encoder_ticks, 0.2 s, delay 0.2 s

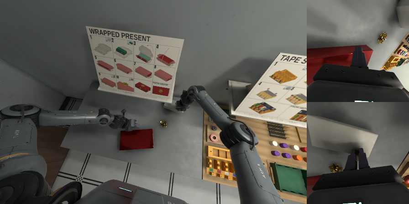R joints 57 15 -78 53 -71 -26 -76, 534 -129 72, 0 0 -100, 28 -96 0, 12. L joints 51 59 -104 113 -23 -18 -42, 321 160 88, 15 -47 -87, 26 -83 50, 0. Torso joints 582. Base. Camera 216 13 890, 37 9 -92, 24 -97 0
2696,2218,1158,2648,1241,1752,1181,12,2625,2720,868,3338,1790,1843,1574,0,582,0,0,2048

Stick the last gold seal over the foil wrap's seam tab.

2696,2217,1157,2644,1243,1752,1178,18,2625,2719,869,3338,1790,1843,1575,0,581,0,0,2048
